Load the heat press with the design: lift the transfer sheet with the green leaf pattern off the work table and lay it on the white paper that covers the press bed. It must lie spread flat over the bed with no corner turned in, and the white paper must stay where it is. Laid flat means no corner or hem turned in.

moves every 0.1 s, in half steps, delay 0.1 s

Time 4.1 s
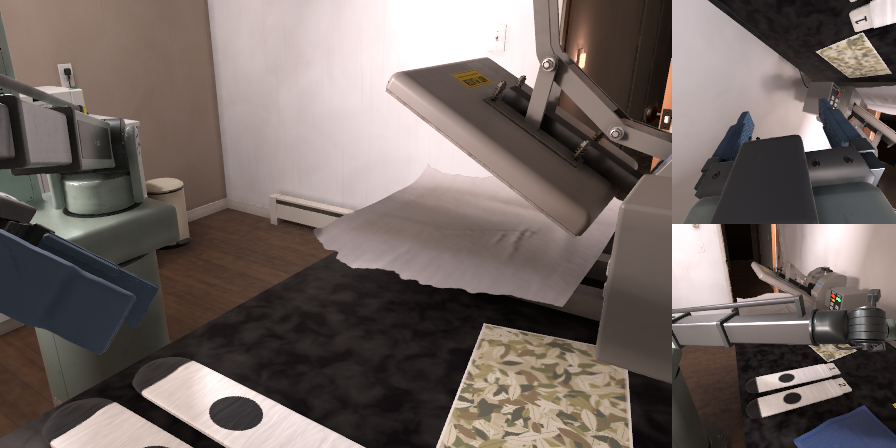C521 R472536310586551497479541589094e417512336

hold
R507506508494498502500
R516514522487492504497
R529526543476486510500
R541538560467480515495
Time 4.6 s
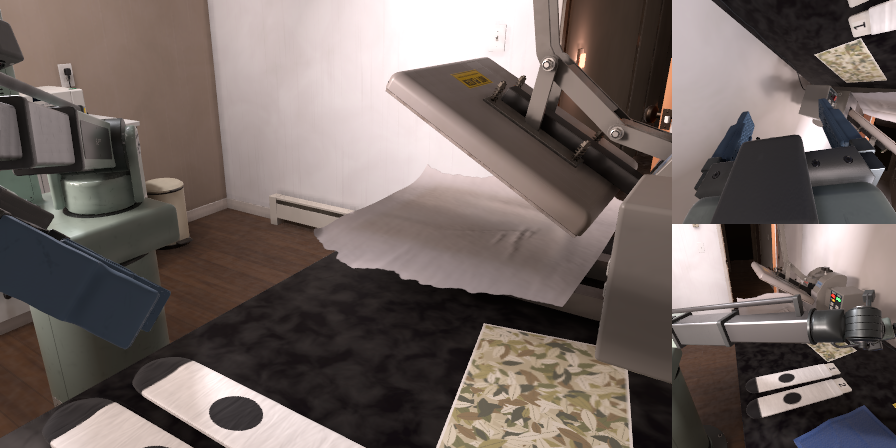C521 R475539314584554496473548584094e421514340

R550546576459474517500
R554550583458470518500
R556550587456468521500
R558552586456466521497
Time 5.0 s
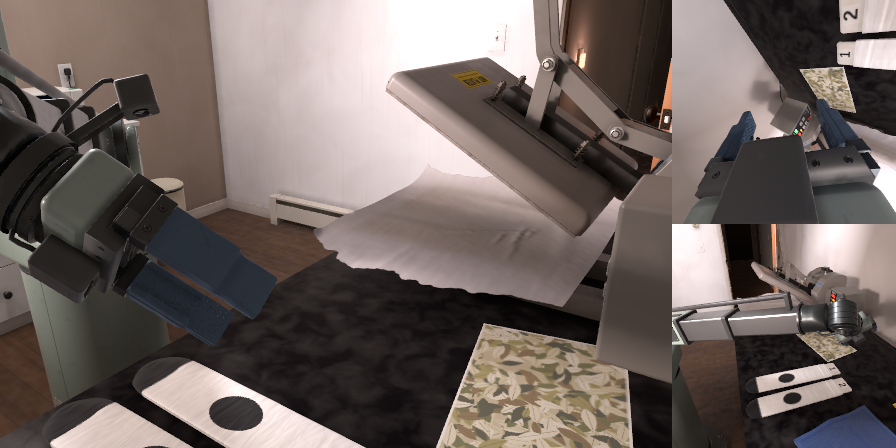C521 R486549331577563495451564559089e434518357

R558550586456466521500
R556550587458464520500
R554548588461464521500
R554550590461462521496
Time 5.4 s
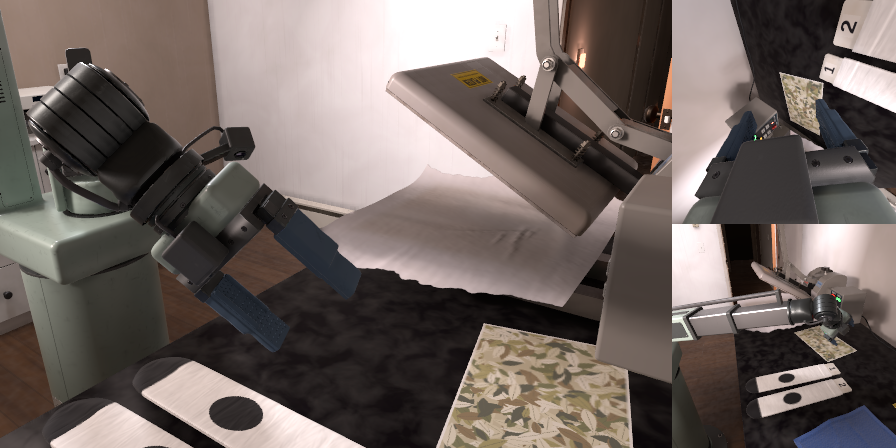C521 R498560349569572493430568522086e448523375

R553546586463462521500
R554546590465460522500
R554546588465458522500
R554548588468456523496
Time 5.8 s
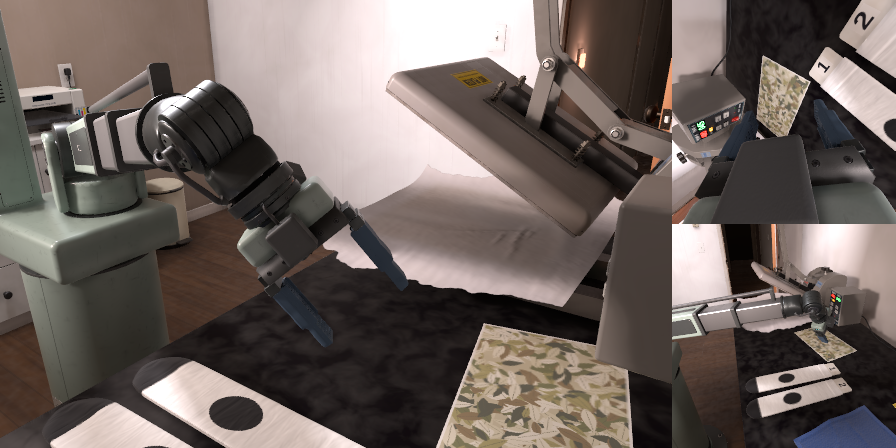C521 R509569368559580491420557483082e462528394

R553548586469458523500
R556548587469456523500
R555548585471456522500
R554550583474456523496
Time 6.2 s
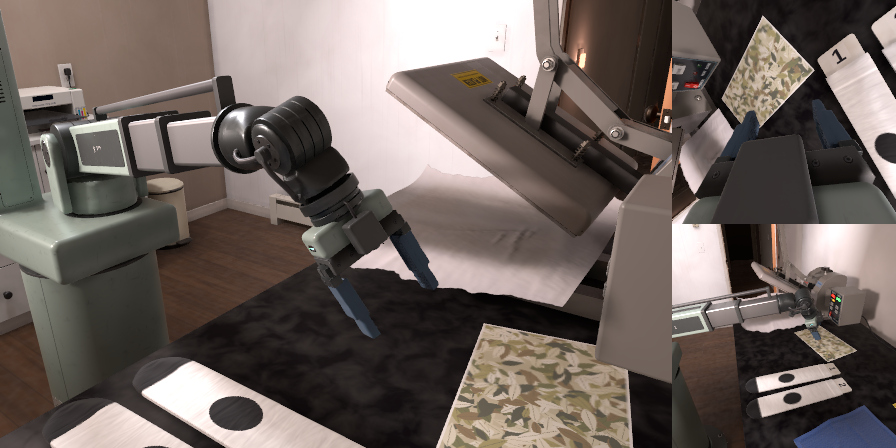C521 R520580386548587489423536447078e476534411

R558554580474454523500
R561558577474452523500
R558558563478456522500
R557560551482458521500
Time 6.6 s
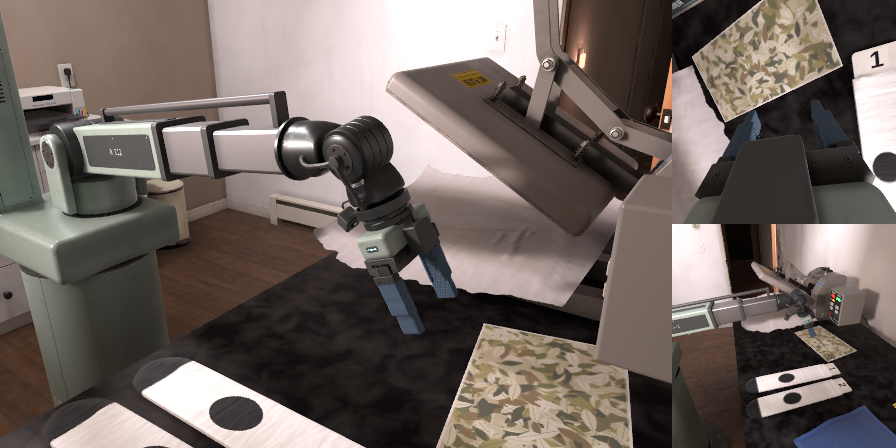C521 R533591401537592486442512420074e492541425

R547552535487466517500
R533540519489476512497
R519524506494486508497
R509510503499494503497
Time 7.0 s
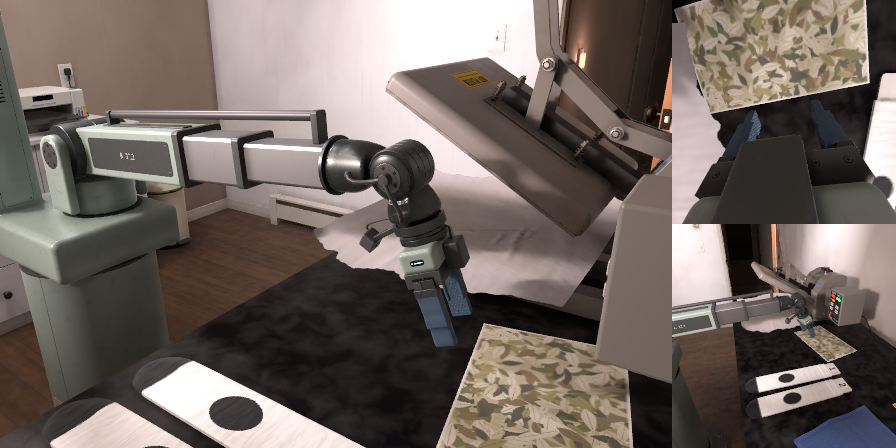C521 R540600406531594485458500409074e503548430

R501500502500498500497
R498500501500500500497
hold
hold
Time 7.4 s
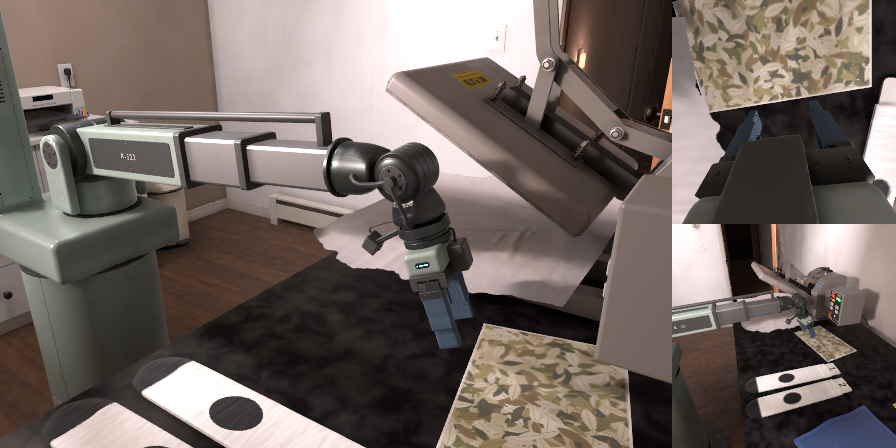C521 R540600406531594485458500409071e503548430

R503502501
R509512503
R516526505
R526542508
R533552510
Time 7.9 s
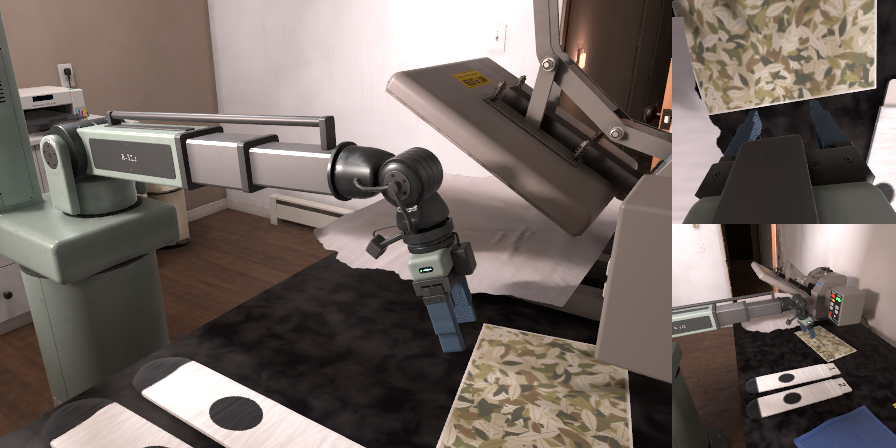C521 R543604407531594485458500409071e506552431

R535554512
R531552511
R524546509
R512538505
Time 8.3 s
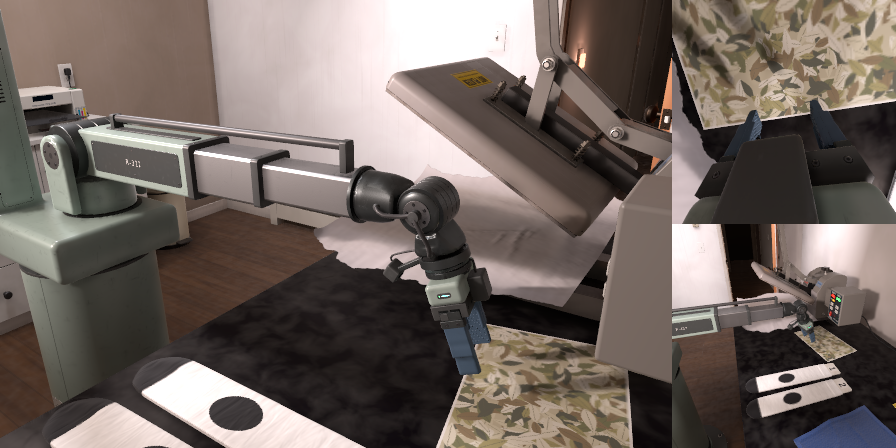C521 R550615410531594485458500409071e512562432

R505528503
R501522502
R500514500
hold
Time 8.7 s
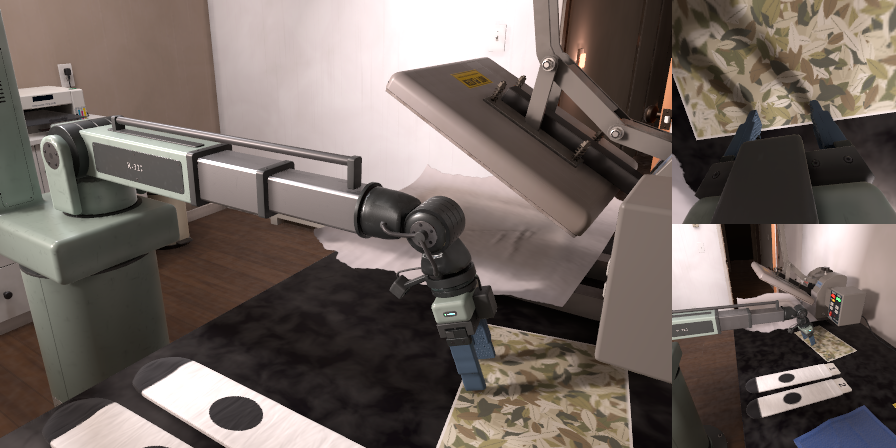C521 R551620410531594486458500409071e512565433

hold
R499506498500502500490
R499506498500502500490
R500506500500500500490
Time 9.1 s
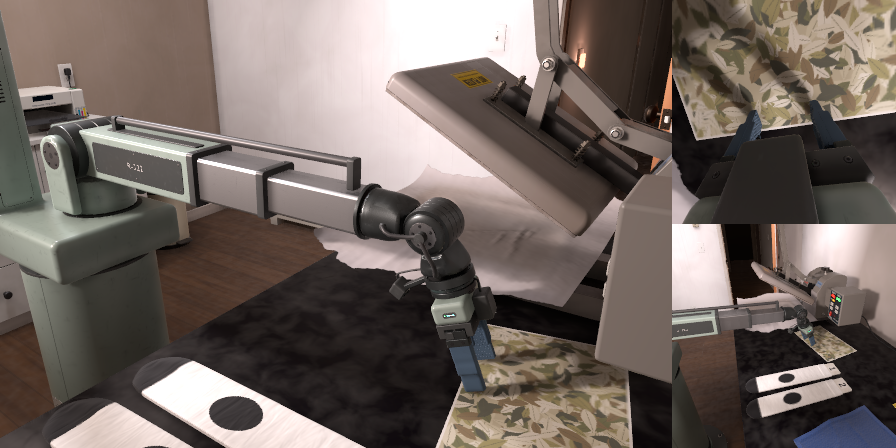C521 R551620410531594485457500410066e512565432

R500506500501500502490
R500506500501500502490
R500506500500500500490
R500506500500500500490
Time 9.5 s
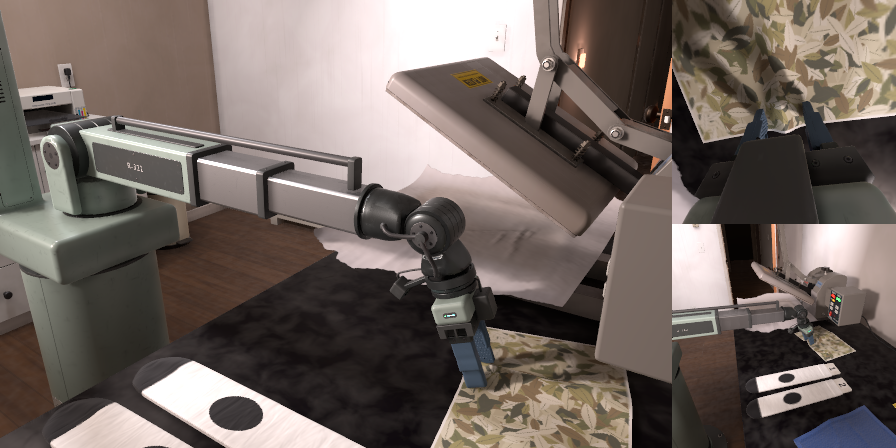C521 R551620410531594486457500410050e513565432

R500506500500500500490
R500506500500500500490
R500506500500500500490
R499506498500500500490
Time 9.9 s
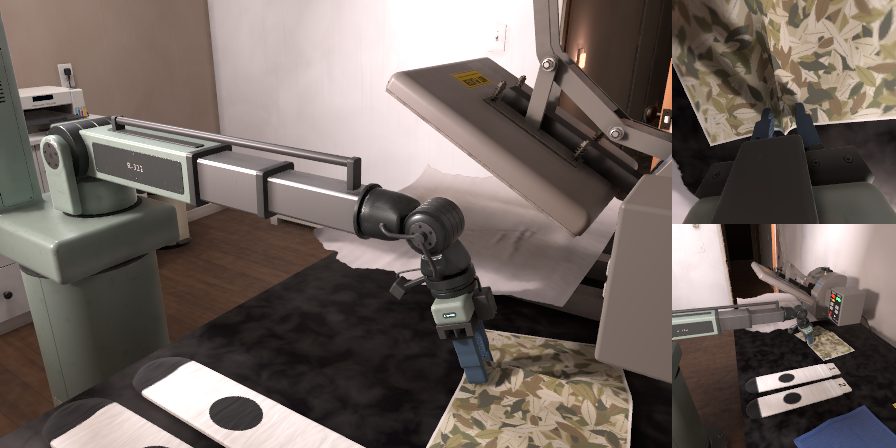C521 R551620410531594486457500410031e512565433

R499506498500500500490
R500506500500500500490
R500506500501498502490
R498506501501498502493
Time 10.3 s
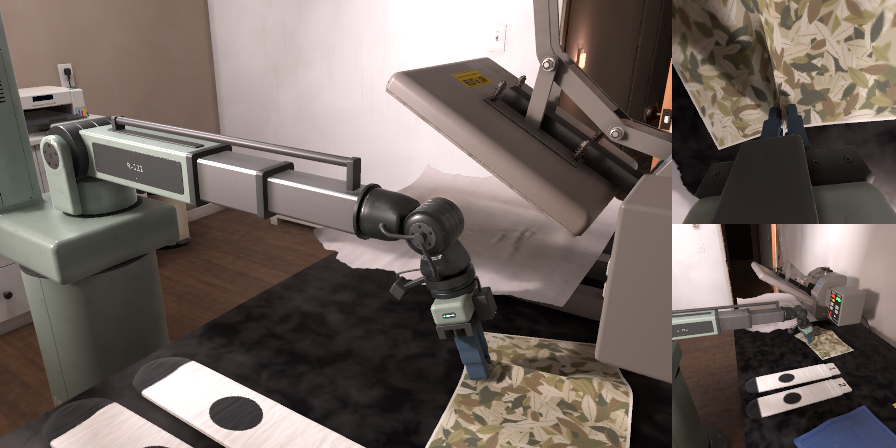C521 R551620410531594486458500409012e512565432

R498506501500500500494
hold
hold
hold
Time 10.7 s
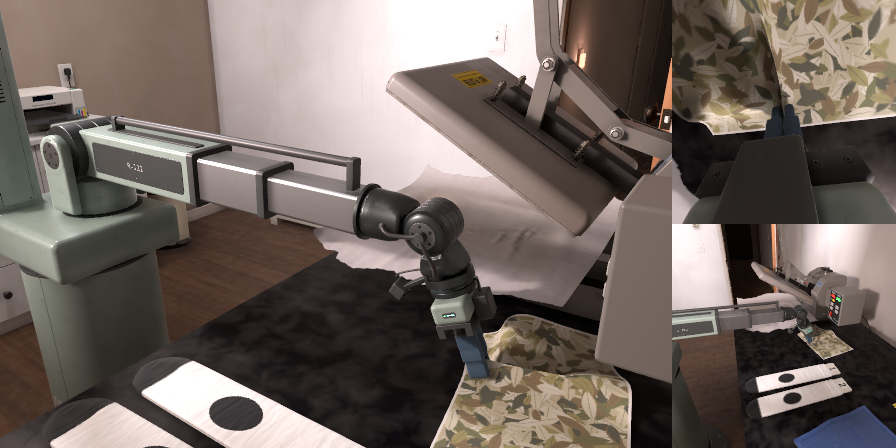C521 R551620410531594485458500409006e512565433

hold
hold
hold
hold
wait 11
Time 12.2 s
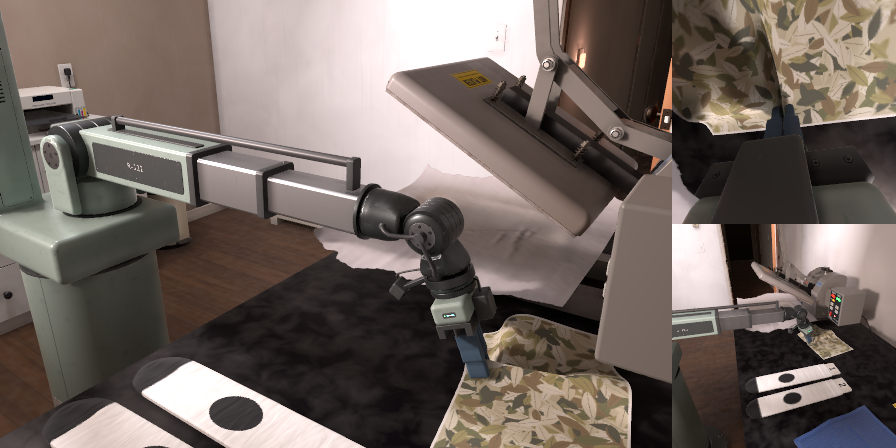C521 R551620410531594485458500409006e512565433

hold
hold
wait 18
R498504501
R488490502500502500500
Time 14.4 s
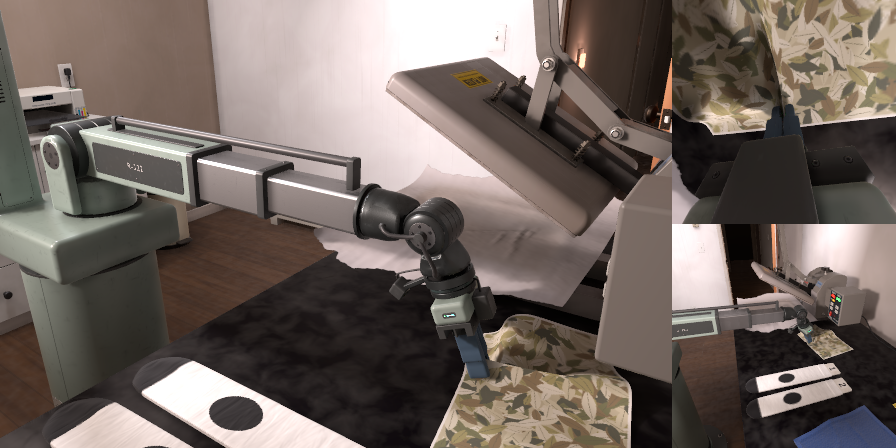C521 R551620410531594485458500409006e512565433

R473472502
R458446505497504499500
R447430507497506497500
R442420508497508497500
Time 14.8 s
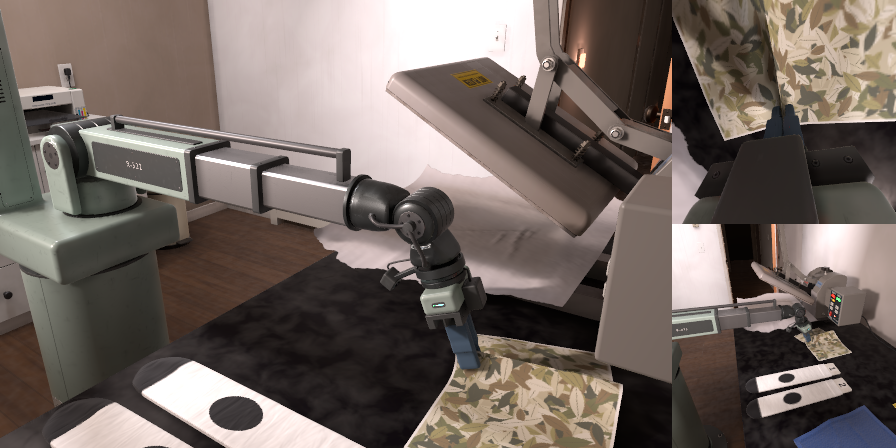C521 R544613411532593484456500410006e504557435

R438416510499508496500
R438416510499508496500
R435416508497508497500
R437416508497508497500
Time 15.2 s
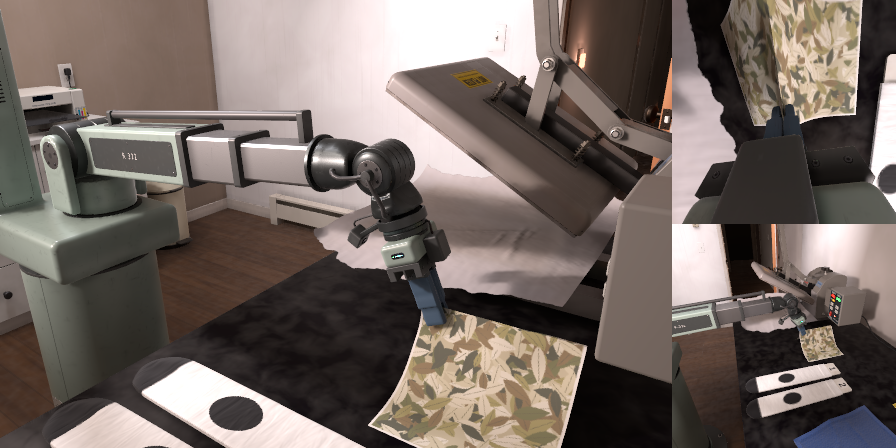C521 R532596413533592481451500413006e491543439

R436414510497508497500
R440418509499508496500
R437416508499508496500
R437416508497508497500
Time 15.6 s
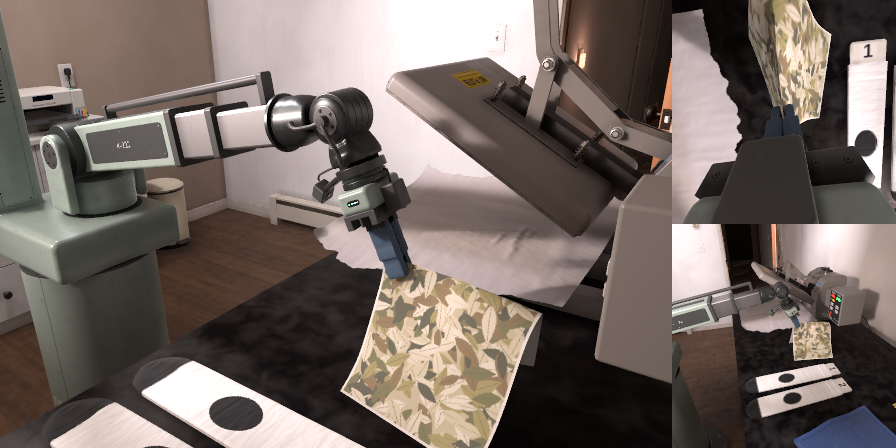C521 R518578415534591478446500416006e478529443

R440418509497508497500
R444422508499506496500
R447428507499506496500
R458444507
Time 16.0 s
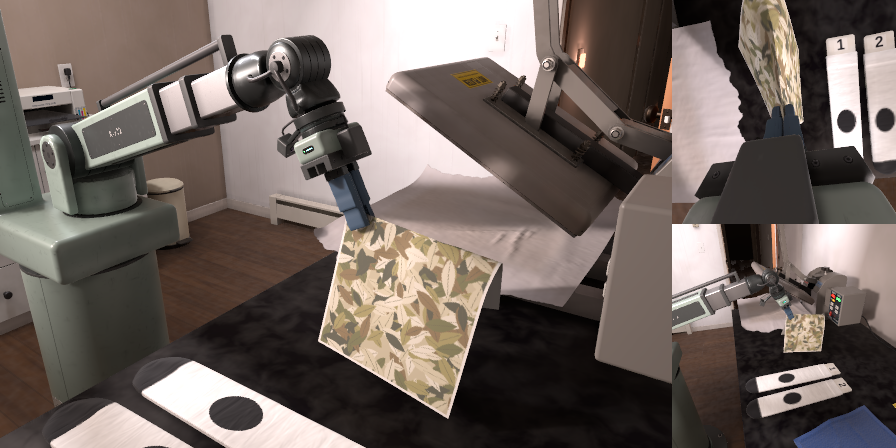C521 R506561416536590474442500419006e466515447

R472464505497504499500
R485482501
R496494499
hold
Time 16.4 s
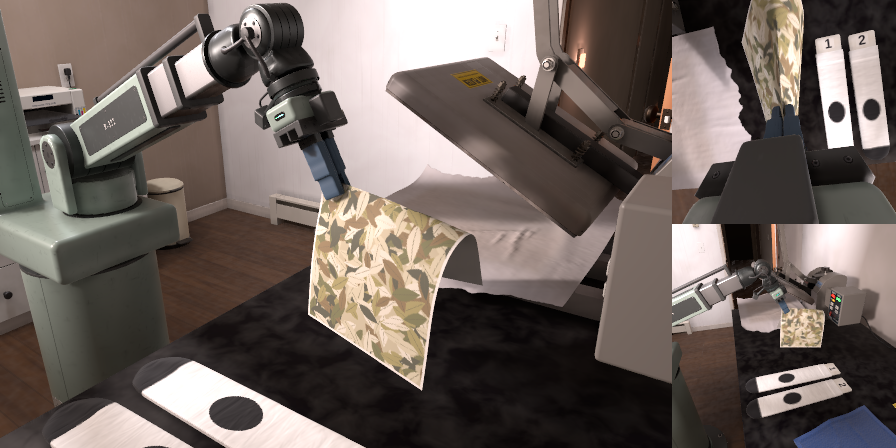C521 R501554417536589473440500420006e463512448

hold
hold
hold
hold
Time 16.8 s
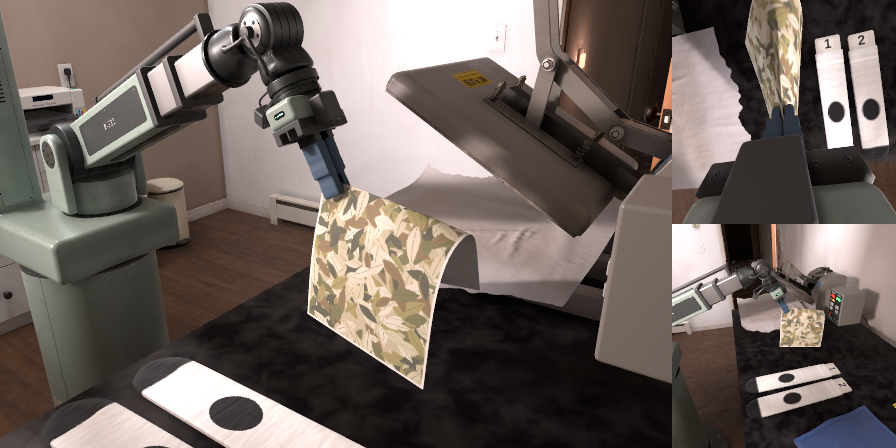C521 R501554417536589473440500420006e463512448

hold
hold
hold
hold
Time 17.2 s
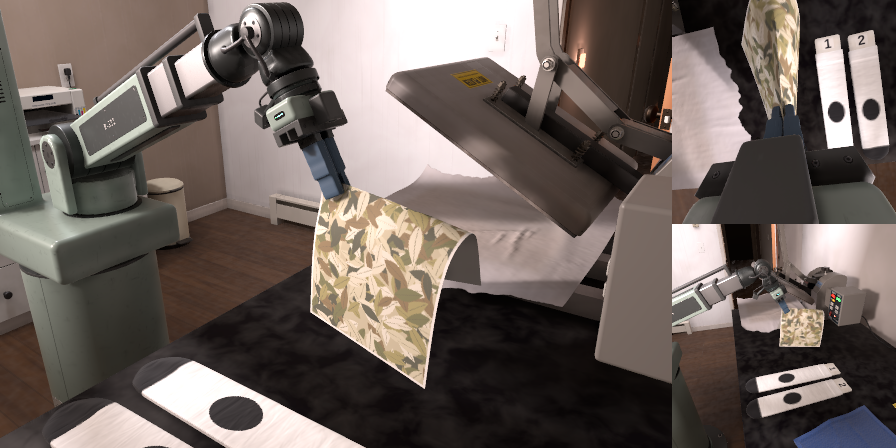C521 R501554417536589473440500420006e463512448

hold
hold
hold
hold
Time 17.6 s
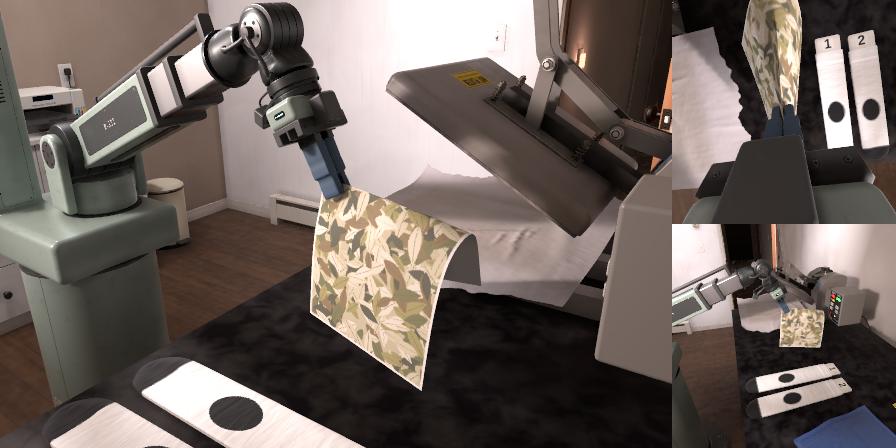C521 R501554417536589473440500420006e463512448

hold
hold
hold
hold
R502500520502500499500
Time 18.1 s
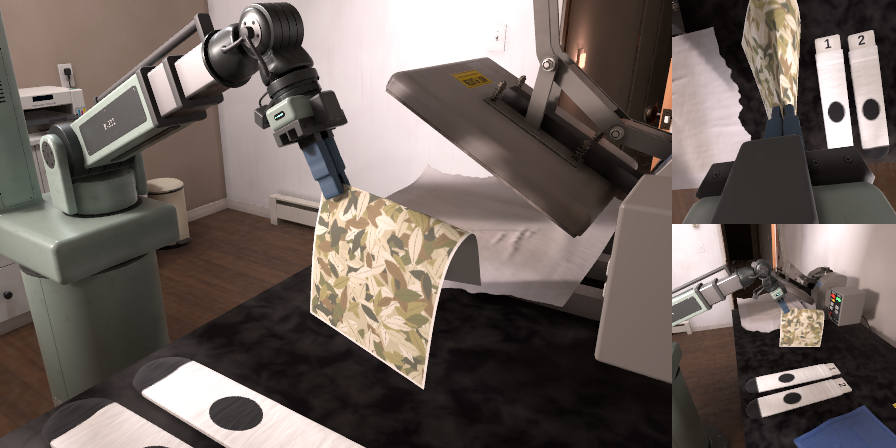C521 R501554417536589473440500420006e463512448

R505500547501500497500
R508500575501500497500
R510500596503498497500
R513500610505498496500
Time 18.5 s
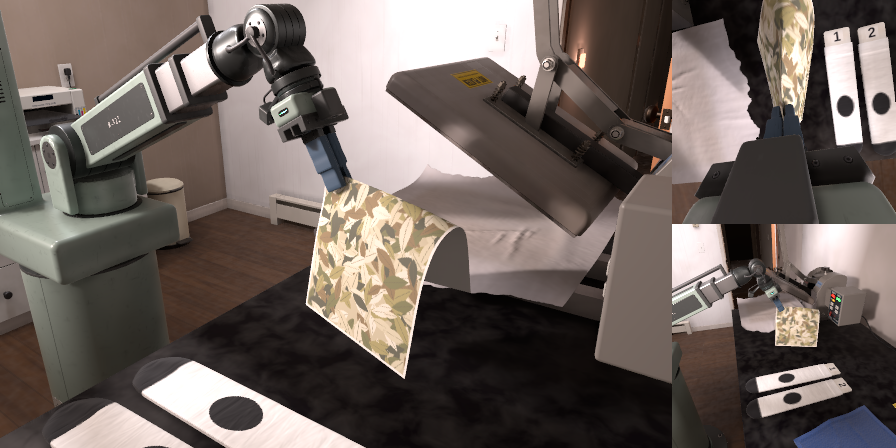C521 R502554431537589474440502420006e463512460

R513500618505498496500
R514500620503498497500
R514500620503498495500
R519500616504498494500
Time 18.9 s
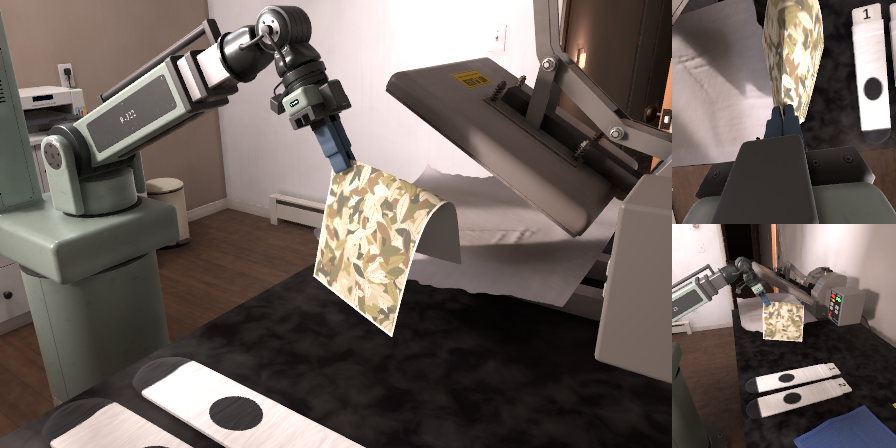C521 R505554456540588476441505419006e462513480

R525500616505498496500
R535500613503496497500
R541500613503494497500
R547500607503494497500
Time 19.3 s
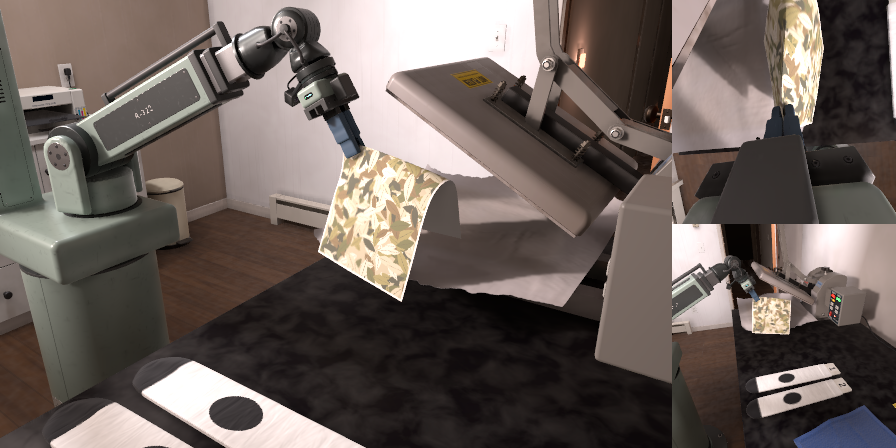C521 R511554479543588479443508418006e465514498

R554500609503494497500
R561502602501494497500
R567502602501492497500
R571500597501492497500
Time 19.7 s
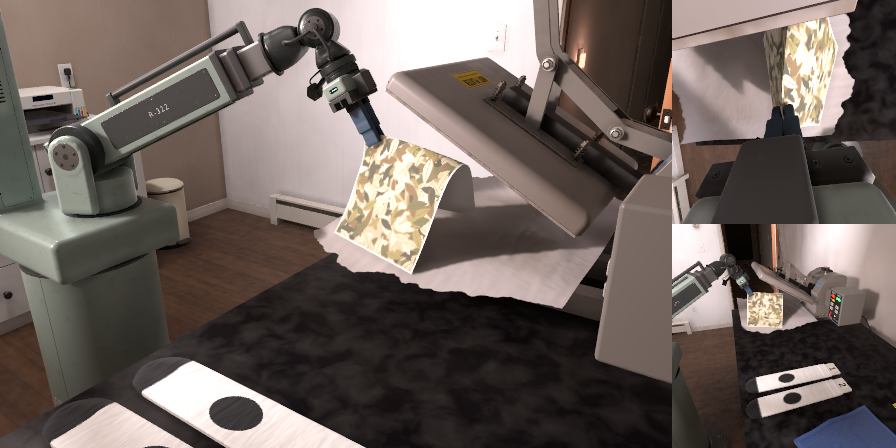C521 R523554501545587482447510416006e475514515

R575500595501490497500
R577500593501490497500
R576502591501492496500
R569506583501492496500
